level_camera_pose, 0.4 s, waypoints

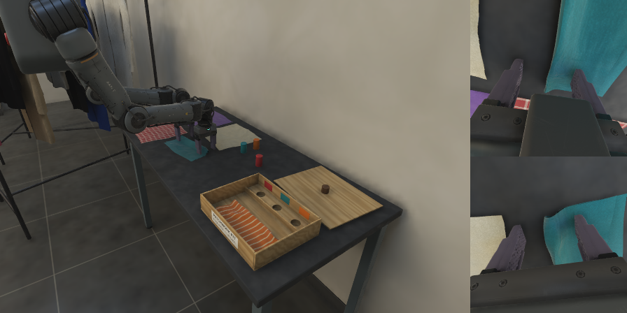R -133 621 1198, 0 100 0, -77 0 -64, 70. L -252 621 1337, 0 100 0, -77 0 -64, 70. Base. Camera 1402, 0 48 88, 100 -1 0
R467655550500600500423500436070 L437655584500600500423500436070 B500500500

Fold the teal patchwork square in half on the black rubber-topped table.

R467657550500600500424500435070 L437657584500600500423500436070
